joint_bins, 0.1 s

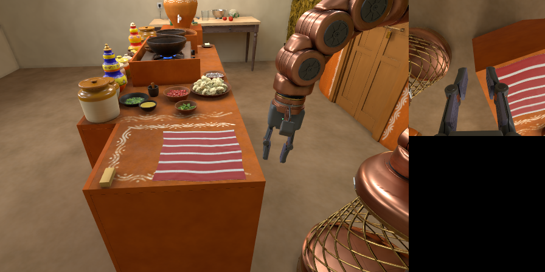R joints -48 8 -5 19 11 25 112, 357 439 955, 3 9 -100, 88 47 7, 30. Torso joints 457. Camera 167 902 1321, 57 -61 -55, -74 -67 -2

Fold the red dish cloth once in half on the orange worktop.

132 128 128 129 130 126 137 79 128
